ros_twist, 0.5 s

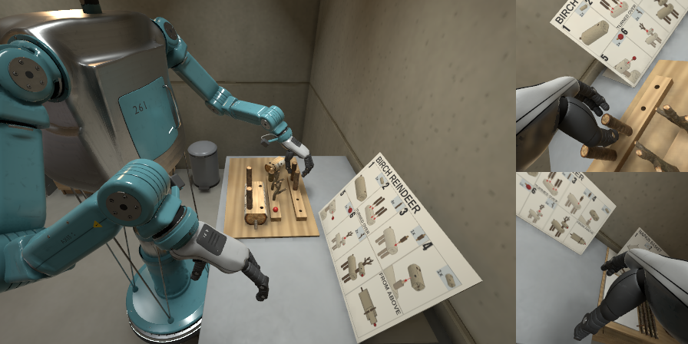R 452 -356 1056, 0 0 -100, 100 0 0, 96, tips 15 -12 123, 24 105 124, 6 106 125. L 532 198 914, 4 0 -100, -100 8 -4, 36, tips 15 -21 125, 24 -72 125, 6 -72 125. Base. Camera 550 -574 1460, -17 79 -59, 97 22 1

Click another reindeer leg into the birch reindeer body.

right_twist: {linear: {x: 0.000, y: 0.000, z: 0.000}, angular: {x: 0.00, y: 0.00, z: 0.00}}
right_gripper: {position: 0.096}
right_thumb: {thumb_x: 0.000, thumb_y: 0.000, thumb_z: 0.000}
right_index: {index_x: 0.000, index_y: 0.000, index_z: 0.000}
right_middle: {middle_x: 0.000, middle_y: 0.000, middle_z: 0.000}
left_twist: {linear: {x: 0.000, y: 0.000, z: -0.017}, angular: {x: 0.00, y: -0.01, z: 0.00}}
left_gripper: {position: 0.014}
left_thumb: {thumb_x: 0.000, thumb_y: -0.015, thumb_z: 0.000}
left_index: {index_x: 0.000, index_y: 0.014, index_z: 0.000}
left_middle: {middle_x: 0.000, middle_y: 0.015, middle_z: 0.000}
cmd_vel: {linear: {x: 0.000, y: 0.000}, angular: {z: 0.000}}
